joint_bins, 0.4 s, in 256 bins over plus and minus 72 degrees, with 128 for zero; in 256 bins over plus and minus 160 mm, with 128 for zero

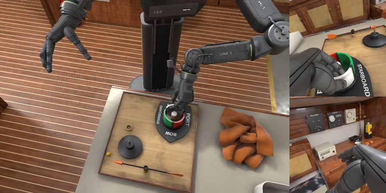R joints 8 120 9 134 -121 66 -33, 484 -347 411, 74 22 -63, 35 -93 10, 81, tips 13 -10 103, 18 89 104, 3 90 105, -11 90 102, -24 88 86. L joints 73 27 -102 120 21 -70 118, 449 -41 74, 6 -41 -91, -100 -4 -5, 7, tips 13 -28 104, 20 -47 105, 5 -48 105, -9 -36 47, -18 -35 42. Torso joints 742. Base. Camera 878 -192 842, -53 5 -85, 11 99 -1

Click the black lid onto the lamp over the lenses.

128 128 128 128 128 128 128 255 128 128 128 128 128 128 128 128 128 128 128 128 128 128 128 128 122 140 121 132 130 135 40 128 127 128 128 127 128 128 127 128 128 130 133 128 129 132 128 128 128 128
